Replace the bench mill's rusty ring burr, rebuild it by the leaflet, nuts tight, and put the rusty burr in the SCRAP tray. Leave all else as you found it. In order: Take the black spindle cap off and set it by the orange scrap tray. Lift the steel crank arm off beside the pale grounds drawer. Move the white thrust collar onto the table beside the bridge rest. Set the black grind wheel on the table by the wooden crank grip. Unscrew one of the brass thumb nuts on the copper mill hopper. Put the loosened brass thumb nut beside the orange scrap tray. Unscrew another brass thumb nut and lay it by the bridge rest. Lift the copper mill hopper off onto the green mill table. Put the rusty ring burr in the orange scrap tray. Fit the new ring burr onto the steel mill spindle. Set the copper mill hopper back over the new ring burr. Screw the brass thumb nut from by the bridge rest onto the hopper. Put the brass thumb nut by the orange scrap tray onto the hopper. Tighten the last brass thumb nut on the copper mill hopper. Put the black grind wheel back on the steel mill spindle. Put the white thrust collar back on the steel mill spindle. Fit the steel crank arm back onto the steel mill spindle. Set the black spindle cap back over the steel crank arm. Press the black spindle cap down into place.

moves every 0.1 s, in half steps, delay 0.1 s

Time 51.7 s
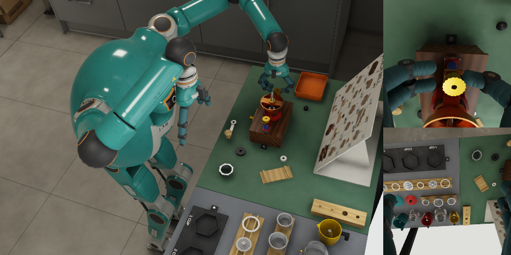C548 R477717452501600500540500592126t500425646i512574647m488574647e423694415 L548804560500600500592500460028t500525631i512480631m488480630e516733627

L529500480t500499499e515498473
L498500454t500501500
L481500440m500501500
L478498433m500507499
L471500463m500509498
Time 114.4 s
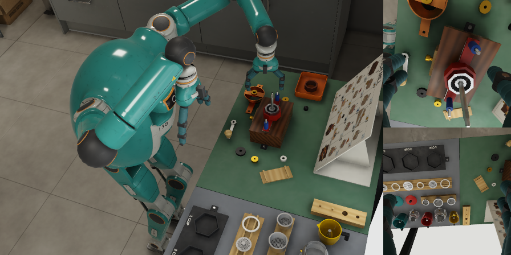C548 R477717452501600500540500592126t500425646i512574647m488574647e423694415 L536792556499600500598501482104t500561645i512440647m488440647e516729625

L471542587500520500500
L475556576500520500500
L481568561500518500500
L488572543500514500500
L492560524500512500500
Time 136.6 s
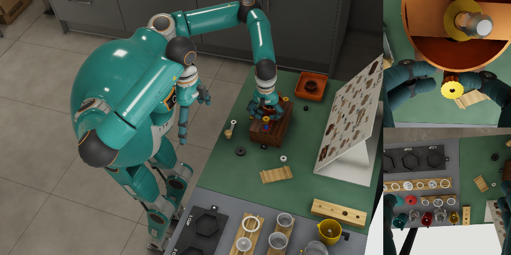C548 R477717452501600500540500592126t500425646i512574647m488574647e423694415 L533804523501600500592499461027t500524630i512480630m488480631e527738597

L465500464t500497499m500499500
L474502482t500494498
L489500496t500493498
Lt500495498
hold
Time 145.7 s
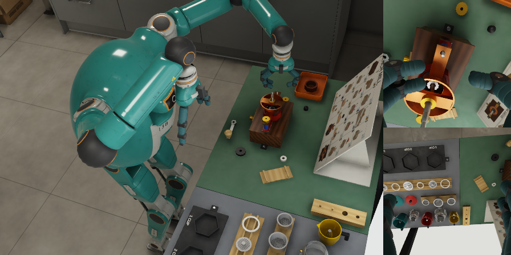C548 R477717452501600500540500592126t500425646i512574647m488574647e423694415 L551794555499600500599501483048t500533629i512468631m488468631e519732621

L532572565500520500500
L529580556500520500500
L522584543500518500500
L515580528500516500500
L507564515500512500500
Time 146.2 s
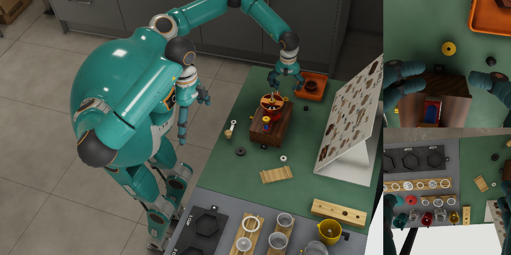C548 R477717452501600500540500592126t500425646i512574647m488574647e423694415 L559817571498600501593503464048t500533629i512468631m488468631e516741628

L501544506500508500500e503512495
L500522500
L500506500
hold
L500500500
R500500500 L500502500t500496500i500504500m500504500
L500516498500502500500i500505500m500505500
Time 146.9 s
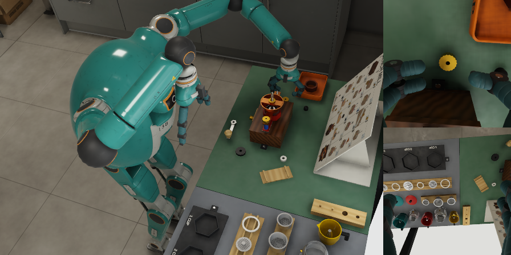C548 R477717452501600500540500592126t500425646i512574647m488574647e423694415 L560823572498600501592503461048t500533629i512468631m488468631e516743628

L502532498i500505500m500505500
L500540500t500494500i500505500m500505500
L500536500i500505500m500505500
L500530500i500505500m500505500
L500526500t500498500i500505500m500505500
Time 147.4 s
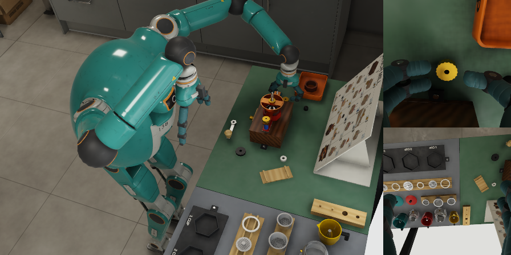C548 R477717452501600500540500592126t500425646i512574647m488574647e423694415 L560831572497600501592503460034t500526629i512475631m488475631e517747626

L500516500t500498500i500505500m500505500
Lt500497500i500505500m500505500
Lt500497500i500505500m500505500
Lt500496500i500505500m500505500
Lt500496500i500505500m500505500
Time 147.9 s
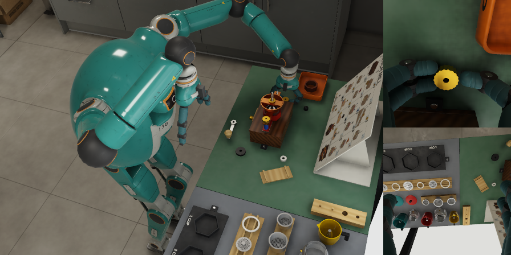C548 R477717452501600500540500592126t500425646i512574647m488574647e423694415 L560835572497600501592503460023t500522630i512482631m488482631e517749626

Lt500501500i500501500m500501500
Lt500498499i500501499m500502499
Lt500495497i500503498m500503498
Lt500493496i500505497m500505497
Lt500494497
Lt500493498i500506498m500506498
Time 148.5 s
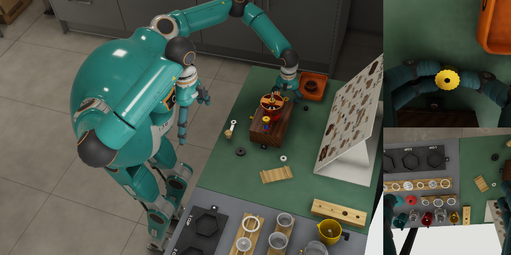C548 R477717452501600500540500592126t500425646i512574647m488574647e423694415 L560835572498600501592503460018t500520629i512485630m488485631e517749626

Lm500506498
L500498500
L500484500t500494497
L500466498
L497442492
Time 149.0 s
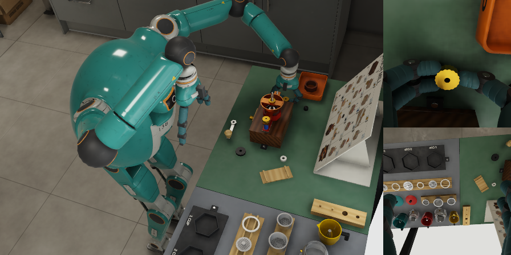C548 R477717452501600500540500592126t500425646i512574647m488574647e423694415 L560833572497600501592503460018t500520630i512485631m488485631e517748626

L492422487
L487406482
L481400473
L477402464
L472410456
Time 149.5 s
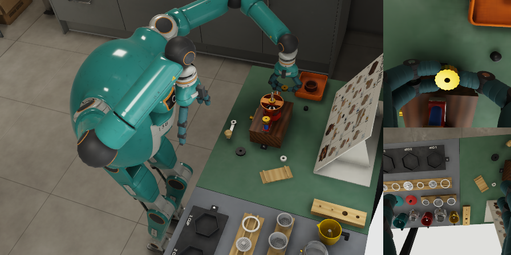C548 R477717452501600500540500592126t500425646i512574647m488574647e423694415 L556809567498600501592502460018t500520630i512485631m488485631e516737627

L469426455e507470482
L472450456e510476478
L480484467
L486512480
L494512491
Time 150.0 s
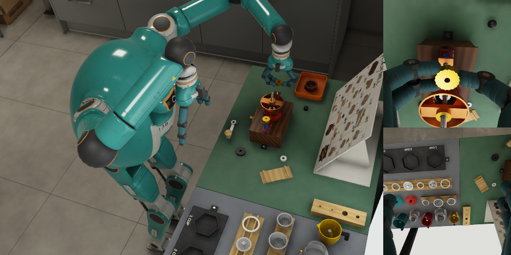C548 R477717452501600500540500592126t500425646i512574647m488574647e423694415 L549795556498600501592502460018t500520630i512485631m488485631e518732623

hold
L500502500
hold
hold
hold
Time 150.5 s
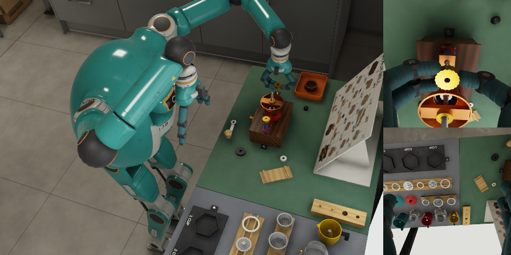C548 R477717452501600500540500592126t500425646i512574647m488574647e423694415 L549797555498600501592502460018t500520630i512485631m488485631e519733623

L500512500
L498524498
L498524498
L500516500
L500514500
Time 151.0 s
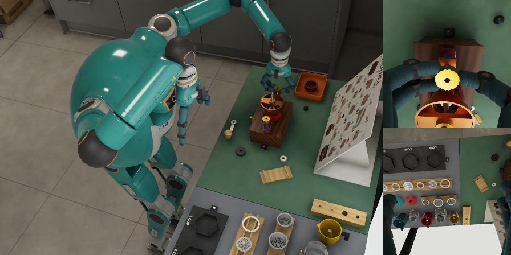C548 R477717452501600500540500592126t500425646i512574647m488574647e423694415 L549801555498600501592502460018t500520630i512485631m488485631e519735622

L500514500
L500510500
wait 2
Lt500495498i500505498m500505498
Lt500498499i500502499m500502499
Lt500501500i500499500m500499500
Lt500502500i500498500m500498500
Lt500503500i500497500m500497500
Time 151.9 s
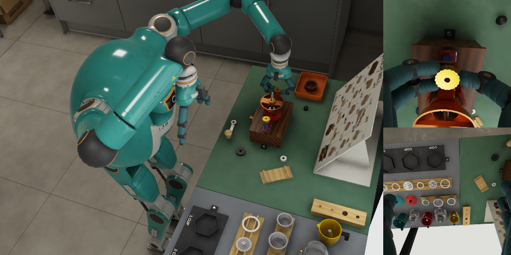C548 R477717452501600500540500592126t500425646i512574647m488574647e423694415 L549804555498600501592503460021t500521630i512484631m488484631e519736622

Li500497500m500497500
hold
Lt500499500i500497500m500497500
L503500506i500498500
L509500525500500498500m500499500
L513500538499500496500t500499500
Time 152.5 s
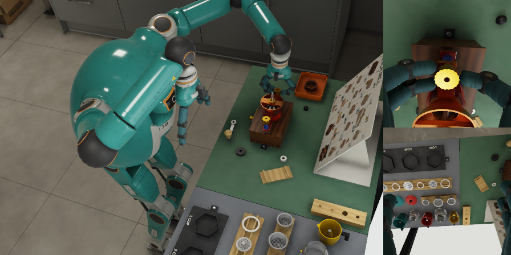C548 R477717452501600500540500592126t500425646i512574647m488574647e423694415 L549804556498600501592502460026t500522629i512480631m488479631e518736624

L496502511499500496500
L475502474
L464500460
L466500459
L494500467t500495498
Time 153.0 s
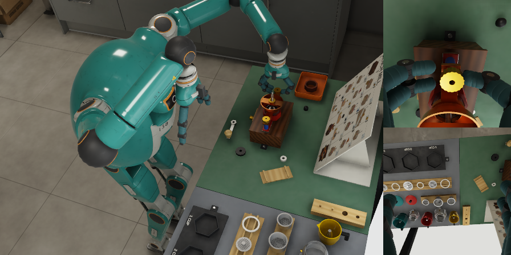C548 R477717452501600500540500592126t500425646i512574647m488574647e423694415 L547804555500600500592500461030t500526631i512479631m488479631e518736624

L530500476t500495498
L541500503t500498499
L532500531
L534500551t500501500i500506498
L531502555i500509497
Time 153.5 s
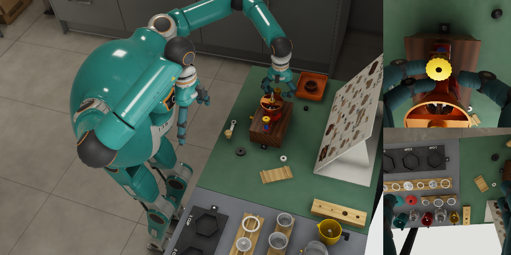C548 R476717452501600500540500592126t500425646i512574647m488574647e423694415 L550804553499600501592501460028t500521629i512472633m488479631e520737621

L506502546i500507498m500507498
L477502520i500502500m500510497
L465500486i500499500m500504498
L468498461m500501500e509496482
L470500457m500499500
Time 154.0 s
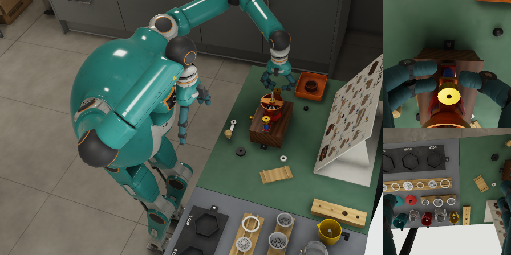C548 R477717452501600500540500592126t500425646i512574647m488574647e423694415 L549804560500600500592500460024t500522629i512481630m488481630e517736627

L468502459
L496504468t500495498
L530500476t500495499
L539498503t500498500
L530500533i500501500
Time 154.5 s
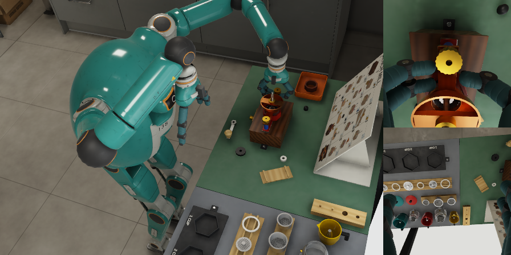C548 R477717452501600500540500592126t500425646i512574647m488574647e423694415 L548804550500600500592500460025t500522629i512479630m488480630e520737619

L534500553t500501500
L530502553i500509498
L508502543
L477502520i500501500m500509498
L465500488
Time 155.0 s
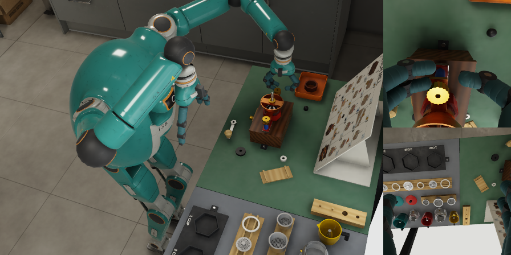C548 R477717452501600500540500592126t500425646i512574647m488574647e423694415 L553804560500600500592500460026t500522629i512480630m488476631e517736625

L469500463m500501500
L468500457
L468502459
L496502466t500494499
L530500476t500494499
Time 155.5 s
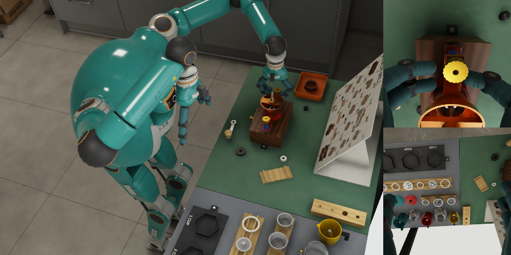C548 R477717452501600500540500592126t500425646i512574647m488574647e423694415 L545804553500600500592500460028t500525630i512480630m488480631e519737623

L539500503t500498500e504496491
L530500533
L534500553t500501500
L531502555i500509498
L508502545i500506498
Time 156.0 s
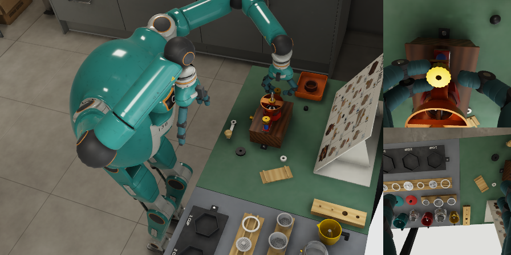C548 R476717452501600500540500592126t500425646i512574647m488574647e423694415 L552803557499600500592501460029t500521629i512478631m488472632e518736624

L479502520i500501499m500509497
L465500488i500499500
L466498461m500501500
L470500457
L468502459
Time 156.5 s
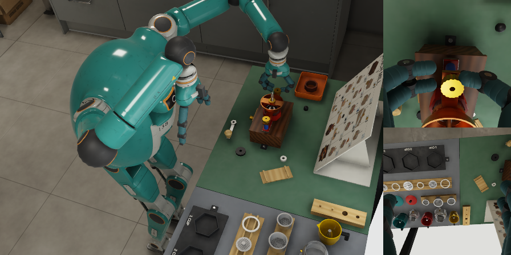C548 R477717452501600500540500592126t500425646i512574647m488574647e423694415 L548803558501600500592500461027t500524630i512480630m488481630e517736625

L494502467t500494498
L530500476
L539500503t500498499
L532500531t500501500
L534500553t500501500i500506499
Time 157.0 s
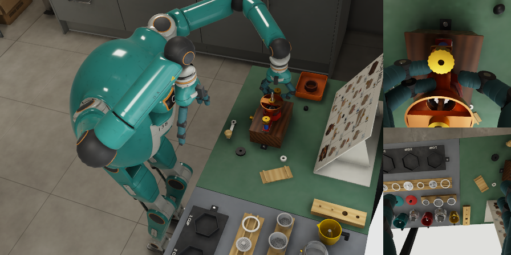C548 R477717452501600500540500592126t500425646i512574647m488574647e423694415 L549804551499600500592501460027t500521629i512473632m488480631e520737620

L531502555i500509498
L509502547i500507498
L479502520i500502499m500509497
L465502488i500499500e497490505
L467500463m500501499
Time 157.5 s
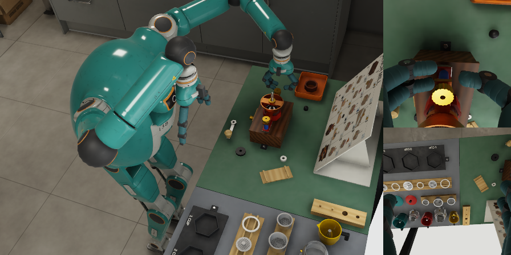C548 R477717452501600500540500592126t500425646i512574647m488574647e423694415 L551804561500600500592500460025t500522629i512481630m488479631e516736627

L468498457m500499500
L468502459
L496502466t500494498
L530500476t500494498
L539500503t500498499
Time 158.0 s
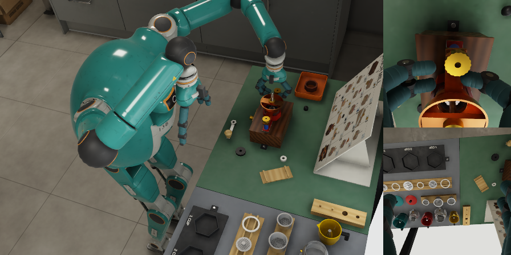C548 R477717452501600500540500592126t500425646i512574647m488574647e423694415 L545804551500600500592500460026t500523630i512480630m488480630e520736621

L530500531t500500501
L534500553t500501501i500506499
L531502555i500509498
L509504547i500507498m500506499
L479502520i500502499m500509498
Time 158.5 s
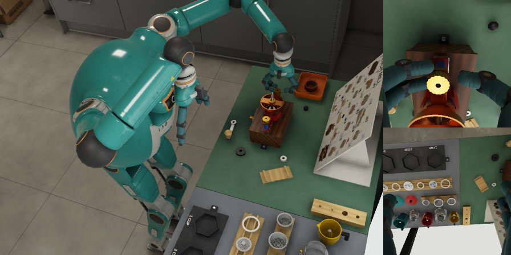C548 R476717452501600500540500592126t500425646i512574647m488574647e423694415 L553803559500600501592501460029t500521630i512479631m488472632e518736624

L465500486i500499500
L466498461m500501500
L468500457
L468502459
L496502468t500494497
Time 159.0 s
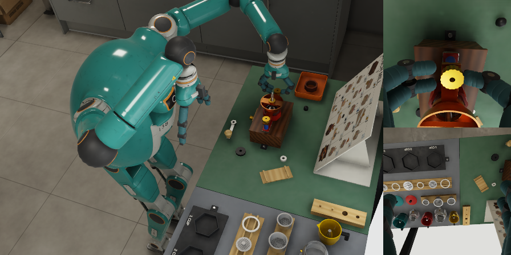C548 R477717452501600500540500592126t500425646i512574647m488574647e423694415 L547803555500600500592500461029t500526631i512480630m488480630e518736624

L531500478
L539500503t500499499
L532502531e492490514
L534502553t500501501i500506499
L534500555i500509498
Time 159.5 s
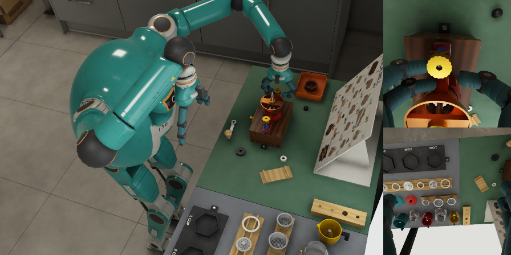C548 R476717452501600500540500592126t500425646i512574647m488574647e423694415 L550804553499600501592501460028t500521629i512473632m488480630e520737620

L528502540i500507498
L515502514i500501499m500510497
Li500499500m500508497
Lm500507498
Lm500507498
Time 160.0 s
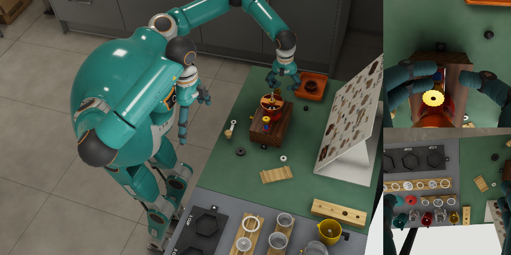C548 R477717452501600500540500592126t500425646i512574647m488574647e423694415 L555804561500600500592501460026t500522630i512481630m488477631e518736625

L498500498
L486500501m500506497
L472498501
L466498482
L466498461m500501499
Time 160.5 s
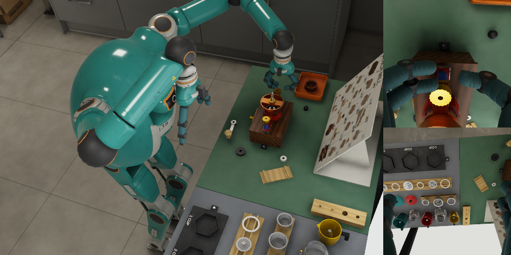C548 R477717452501600500540500592126t500425646i512574647m488574647e423694415 L552804561500600500592500460023t500522630i512480630m488483630e517735626

L466500457m500499500
L465500462
L492502469t500496498m500497501
L526500477t500496498m500497501
L537500503t500499499m500497501
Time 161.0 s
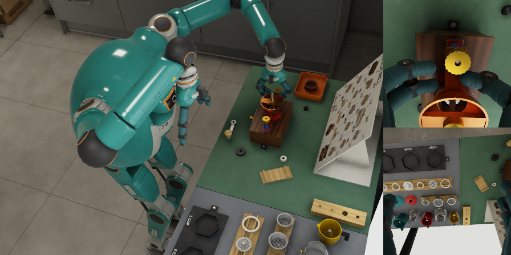C548 R477717452501600500540500592126t500425646i512574647m488574647e423694415 L545804551500600500592500460024t500522630i512480630m488482629e520737621

L532500533m500498501
L536500552t500500501
L534502555i500508498
L511504547i500507498m500506499
L478502522i500502500m500510498
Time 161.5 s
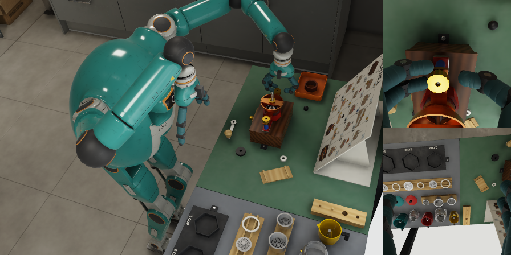C548 R476717452501600500540500592126t500425646i512574647m488574647e423694415 L553803558500600500592501460029t500521630i512478631m488471632e518737624

L463500488
L467500463i500499500m500501499
L468500457i500499500e512498477
L466502457t500498498m500499500
L493502463t500494497
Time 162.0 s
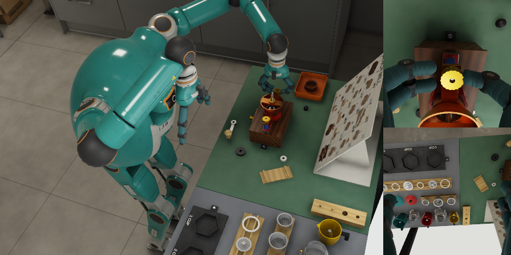C548 R477717452501600500540500592126t500425646i512574647m488574647e423694415 L547804556501600500592499461029t500526632i512480630m488480630e518736624

L530500476t500494497
L539500503t500498499
L532500533t500500501
L534502555t500501501i500506499
L533500557i500509497
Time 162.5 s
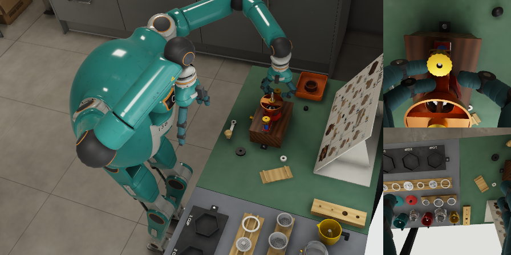C548 R476717452501600500540500592126t500425646i512574647m488574647e423694415 L550804553499600501592501460027t500521629i512472633m488480630e520737620

L520502555i500510497
L495502529i500504499m500510497
L477502486i500500501
L474500458500496500500i500498501m500502500
L484500466500474500500
